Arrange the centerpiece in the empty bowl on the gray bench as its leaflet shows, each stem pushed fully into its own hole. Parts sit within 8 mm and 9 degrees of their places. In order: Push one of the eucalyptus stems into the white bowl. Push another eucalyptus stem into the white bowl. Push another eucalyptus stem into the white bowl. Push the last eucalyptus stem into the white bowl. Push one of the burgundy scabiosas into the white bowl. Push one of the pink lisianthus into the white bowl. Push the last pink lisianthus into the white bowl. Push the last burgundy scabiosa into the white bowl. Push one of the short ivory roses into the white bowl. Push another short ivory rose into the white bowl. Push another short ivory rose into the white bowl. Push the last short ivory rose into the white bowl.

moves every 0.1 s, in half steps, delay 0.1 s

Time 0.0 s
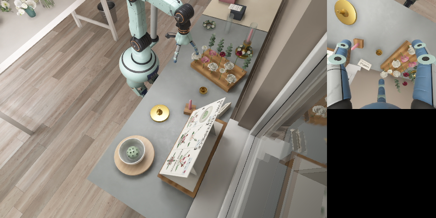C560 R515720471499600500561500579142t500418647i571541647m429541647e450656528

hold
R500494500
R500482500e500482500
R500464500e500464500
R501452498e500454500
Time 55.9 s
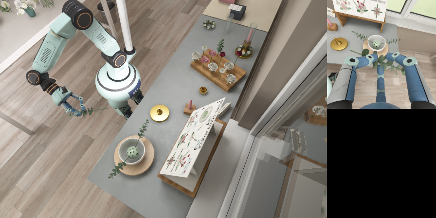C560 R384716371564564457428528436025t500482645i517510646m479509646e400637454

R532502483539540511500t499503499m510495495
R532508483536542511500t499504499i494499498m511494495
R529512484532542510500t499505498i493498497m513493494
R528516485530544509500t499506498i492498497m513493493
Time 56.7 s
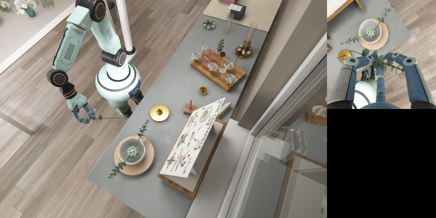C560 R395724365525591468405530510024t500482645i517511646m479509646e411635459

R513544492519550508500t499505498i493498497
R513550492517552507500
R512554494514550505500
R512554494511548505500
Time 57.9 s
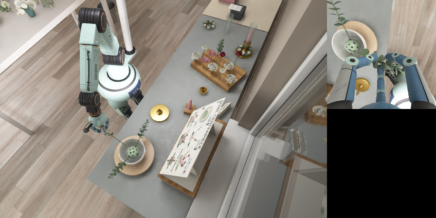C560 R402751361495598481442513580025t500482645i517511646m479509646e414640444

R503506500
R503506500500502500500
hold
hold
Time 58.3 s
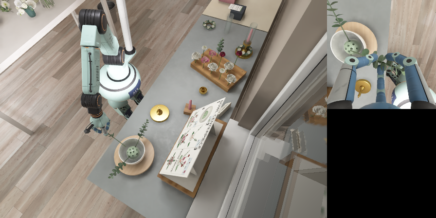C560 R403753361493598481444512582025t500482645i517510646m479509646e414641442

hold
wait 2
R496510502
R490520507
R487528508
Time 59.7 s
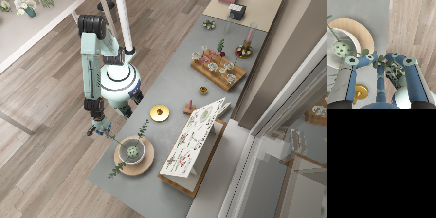C560 R401765362494598481444512582025t500482645i517510646m479509646e414643436

R510508493
R512508494
R512510494
R512510494
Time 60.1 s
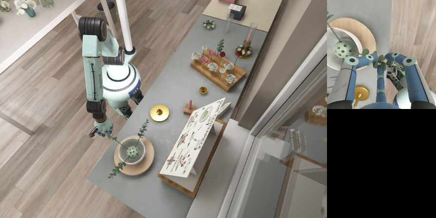C560 R403767361493598481444512582025t500482645i517510646m479509646e415645434

R512510494
R512508494
R512508494
R508506496
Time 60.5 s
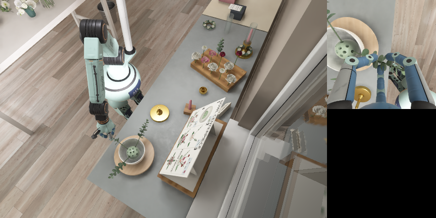C560 R406769360493598481444512582025t500482645i517510647m479509646e415646432

R505504496
Rt499503499i494499498m511494495
R504504498t499504499i492498497m512492494
Ri491497496m513491493
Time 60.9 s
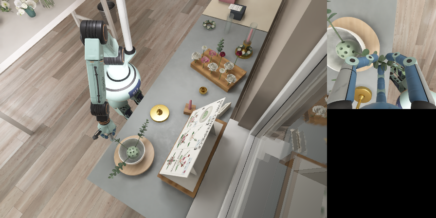C560 R407770359493598481444512582024t500483644i517511647m480510646e416646431

hold
Rt499503499i493498497m510493495
R501502498t500501500i498499500m503498499
Rt500499500i501501500m499501500
R501500498t500496500i503502500m497502500
R500500500t500494500i505502500m496502500
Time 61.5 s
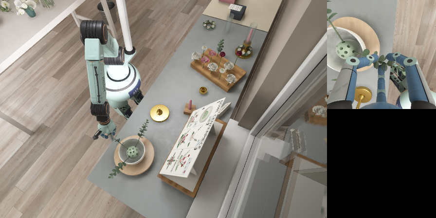C560 R407769359493598481444512582026t500483644i518513646m478512646e416646431

R499500502t500481502i514506500m488507500
R499498502t500478503m487508500
R500498500t500476503i508504500m491506500
Rt500479503m499501500
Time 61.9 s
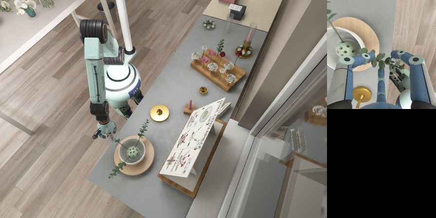C560 R406769360494598481444512582054t500470644i531518647m466519646e416646432

R501502498t500482502m503499500
R501500498t500490502i499499500m501500500
Rt500503501i494496499m505498499
Rt500510499i489493496m509495497
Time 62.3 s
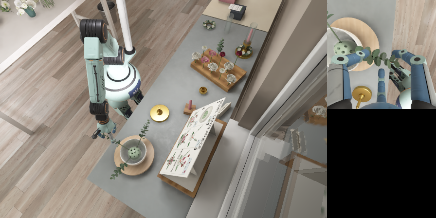C560 R406768360494598481445512582059t500460645i531518647m468518646e415645432

Rt500512499i487492496m511494497
Rt500511498m509494497
Rt500495502i509506503m494503503
Rt500492502i513509504m492505503
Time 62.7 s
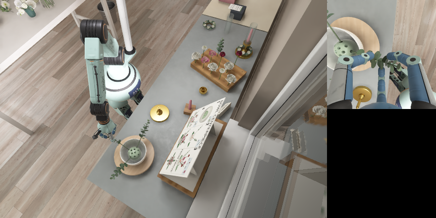C560 R407769359494598481444512582038t500472645i522511644m475514645e416646432

Ri514510503m491505503
Ri505503501m497502501
Ri499500500
Rm502499499
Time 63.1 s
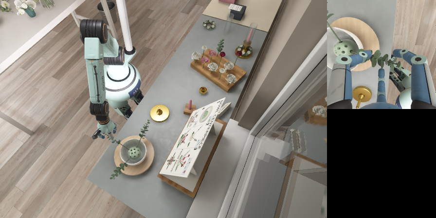C560 R406769359494598481444512582058t500466646i533519647m468519647e416646432

hold
hold
R495492504t500498501
R489482509
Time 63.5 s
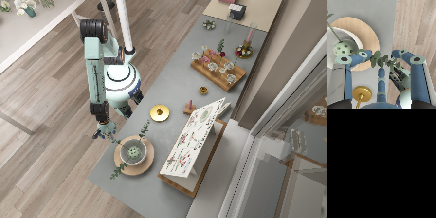C560 R406768360494598481444512582055t500465647i531518647m469518646e415645433

R484474513
R484468516i501500499m499501500
R491464523504496501500t500499499
R504464532506488502500
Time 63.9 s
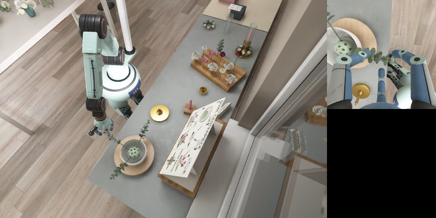C560 R403762362494598481444512582056t500463647i531518647m469518646e415643437

R532466548507478505500i501500500
R559470562510470507500m499500500
R577474572511466505500
R583476576511466505500
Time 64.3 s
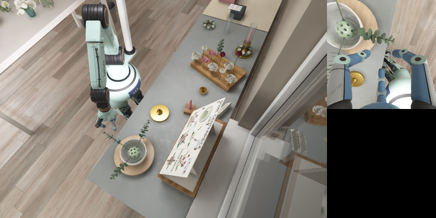C560 R414754376493599486427504569058t500463646i532518646m468518647e418638452

R586478579511466505500
R588480580510466503500
R590482581510464500500
R588484580510464500500
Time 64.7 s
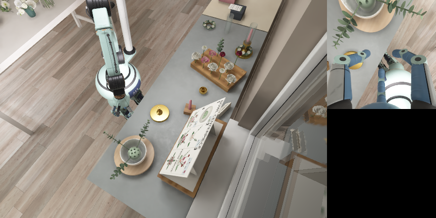C560 R433750394492599491412498547058t500462646i532518646m468518647e419635466

R586486579508464499500
R586488579507464497500
R587488582507464497500
R588488580507464497500
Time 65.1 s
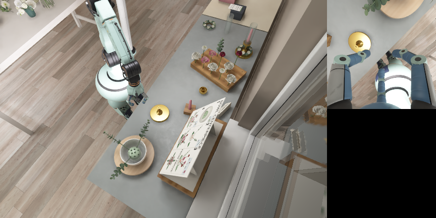C560 R451747411494600493402496521058t500462646i532518646m468518647e415634474

R586492579505464496500
R585492578505464493500
R580492577505466493500
R584494579503464495500
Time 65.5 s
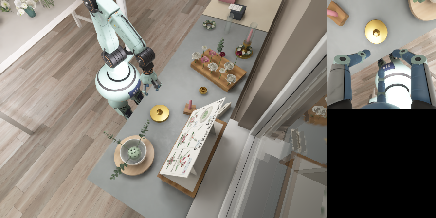C560 R467745426497600494400497498058t500462646i532518646m468518647e413634476

R584496579502464494500
R585496580500464493500
R586496583497462493500
R583498584497462493500
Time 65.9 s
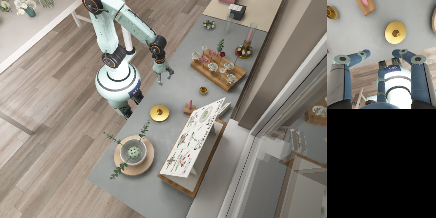C560 R485744443502600492405500470058t500462646i532518646m468518647e415634474

R584498582496462492500
R584500582496462492500
R583502584494462491500
R583502584491462491500
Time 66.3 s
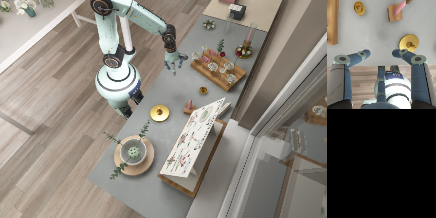C560 R503743461509599489417502444058t500462646i532518646m468518647e423635472

R583502584490462490500
R582504585488462489500
R582506585485464490500
R580506584483464490500
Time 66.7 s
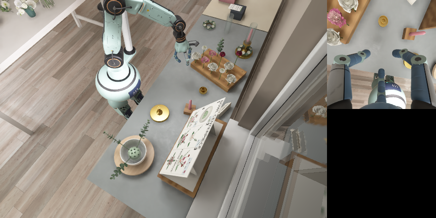C560 R523744481520596483439499421058t500462646i532518646m468518647e438638477

R580508584481464492500
R578508583480464490500
R578510583478466489500
R577510585475466490500
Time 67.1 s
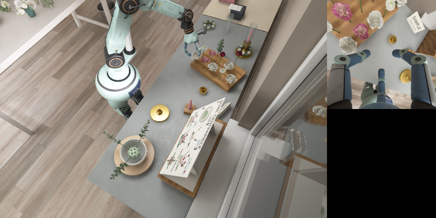C560 R541745499531591475462488408058t500462646i532518646m468518647e452645487

R577512582474466491500
R578514583471466492500
R577516582471468492500
R574518582470470491500
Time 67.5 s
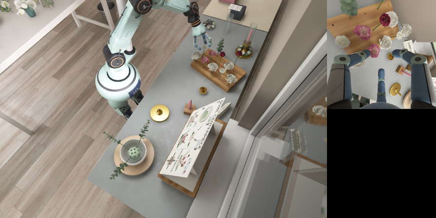C560 R558748517543583465484469406058t500462646i532518646m468518647e464655500

R574520582467470491500
R572522581466472493500
R568524573466474496500
R561524563468476497500
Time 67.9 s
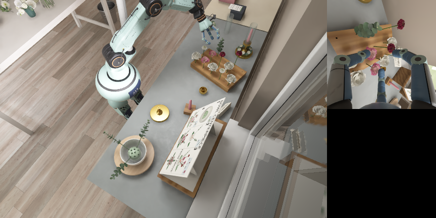C560 R572751532553573457499450414058t500462646i532518646m468518647e472668511

R548520546473482496500
R534518534476484495500
R520514520483488496500
R511510508490494497500
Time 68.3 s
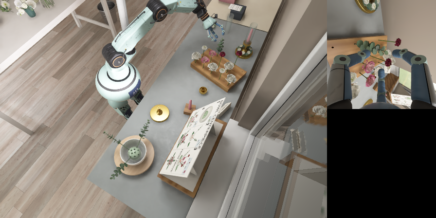C560 R582755541560563451509433426058t500462646i532518646m468518647e479685523

R508506503
R504504501498498499500
hold
hold
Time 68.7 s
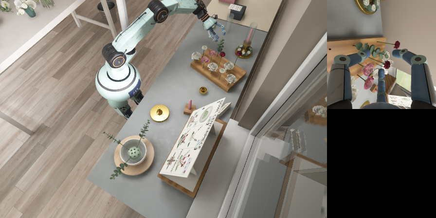C560 R583756542562561450510431428058t500462646i532518646m468518647e479687524

hold
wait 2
R503512495
R506526487
R509536484499500502500
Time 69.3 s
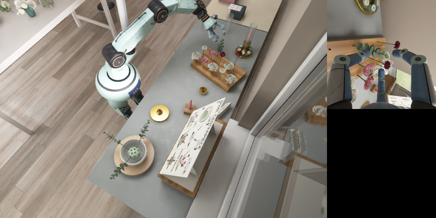C560 R583757541562561450510432428058t500462646i532518646m468518647e480687523

R510540485
R510538490
R507532493
R506524495
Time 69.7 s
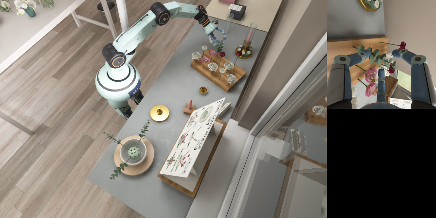C560 R585766538561561450510431428058t500462646i532518646m468518647e483693523

R505518496
R502514497
R502510497
hold
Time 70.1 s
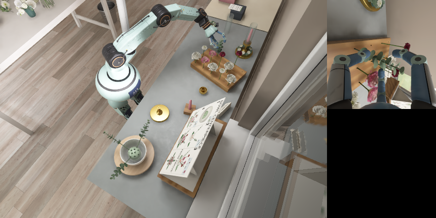C560 R586770537561561450510431428058t500462646i532518646m468518647e483694523

hold
Rt500505500i495498500m505497500
Rt500511500i490495500m510494500
Rt500511500i490494500m510494500
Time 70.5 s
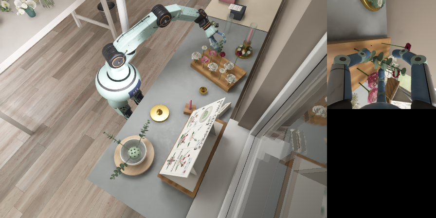C560 R586770537561561450510431428057t500463646i532518646m469518647e484695523

R500500500t500498500i490494500m511494500
Ri490494500m511494500
Rt500500499
Rt500508499i497499498m504499498
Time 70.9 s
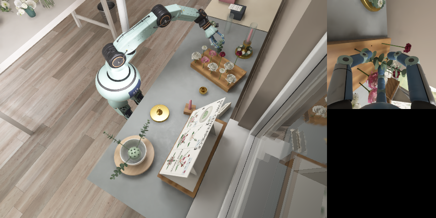C560 R586770537561561450510431428038t500466647i521511647m479511647e484695523

Rt500513498i493498496m507497495
Rt500511498i493497495
Ri491494495m509494495
Rt500509498i492493496
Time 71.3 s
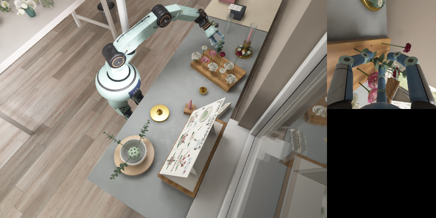C560 R586770537561561450510431428035t500470647i519512646m481512646e484695523

Rm508495496
hold
R500498500
R500492500
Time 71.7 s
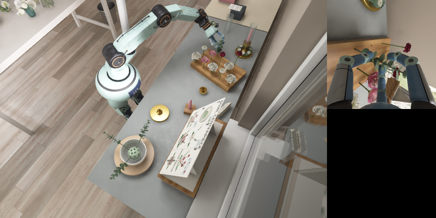C560 R586770537561562450511431428034t500470647i519512646m481511646e484695523

R500484500
R500478500
R500472500
R500464500
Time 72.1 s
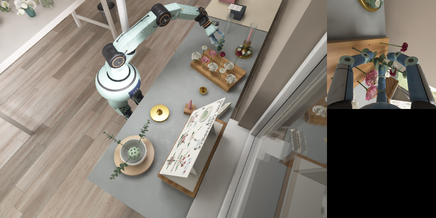C560 R586765537561562450511431428034t500470647i519512646m482511646e483692522

R501456498t500509497i492494496m507496497
R501446498502500501500
R501434498503500502500
R495420489505500506500
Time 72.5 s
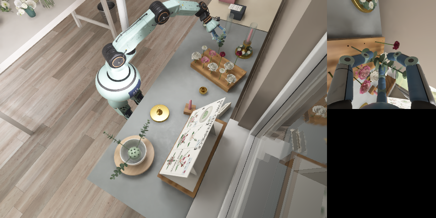C560 R586753537561563451511432427034t500470647i519512646m482512646e481686521

R492408477506498512500
R481400457510498514500
R471402440513500516500t500510497i490494496m508495497
R461412423513500519500t500511496i489493495m509495496
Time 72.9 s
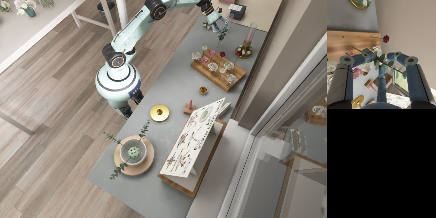C560 R583735530556570455517438424034t500470647i519512646m482512646e477676515

R456428410513500519500t500512496i488492495m511494496
R452444402513500519500
R447454396513498519500
R445468392512500521500
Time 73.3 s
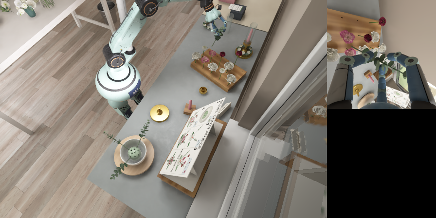C560 R572720508545582465527450418033t500471647i519513646m482512646e465655495

R444476389512500521500
R442484388512500518500t500511496i489493495
R443490391512500518500t500509497
R442494388510500520500
